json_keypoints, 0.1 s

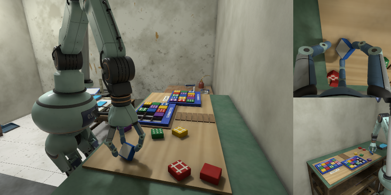R 391 -290 58, -1 0 -100, 42 91 0, 60, tips 0 -40 146, 32 19 147, -31 19 147. Base. Camera 600 -721 366, -27 92 -29, 96 27 -5
{"arm": {"points": [391.4, -290.0, 177.5, 373.7, -326.0, 57.6, 407.5, -253.7, 57.5], "thumb": [0.0, -40.2, 146.4], "index": [32.0, 18.8, 146.9], "middle": [-31.2, 18.7, 146.8]}, "base": [0.0, 0.0, 0.000]}

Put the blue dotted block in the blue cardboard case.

{"arm": {"points": [390.4, -291.9, 178.0, 372.7, -327.8, 58.1, 406.5, -255.6, 58.0], "thumb": [0.0, -40.3, 146.4], "index": [31.4, 18.3, 146.8], "middle": [-31.1, 18.9, 146.8]}}
